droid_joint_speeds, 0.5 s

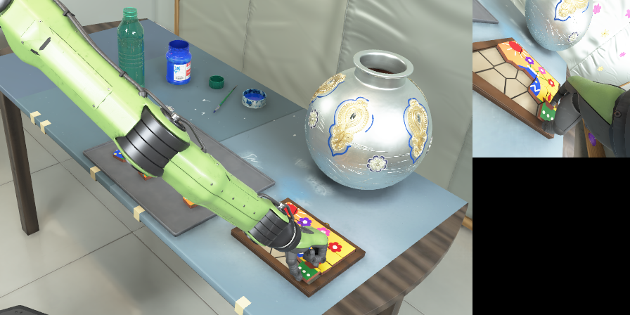R joints -36 61 53 4 74, 207 -722 38, 0 -23 -97, 86 -49 12, 21, tips 14 22 124, 15 72 125, 7 44 63, -10 42 56. Torso joints 774. Base. Camera -687 -798 932, 78 22 -58, 33 -94 8

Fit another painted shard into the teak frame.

[0.03, -0.01, -0.01, -0.02, -0.04, 0.73, -0.003, -0.033, 0.005, -0.003, 0.031, 0.005, 0.000, -0.002, 0.000, 0.000, 0.000, 0.000, 0.000, 0.000, 0.000, 0.000]
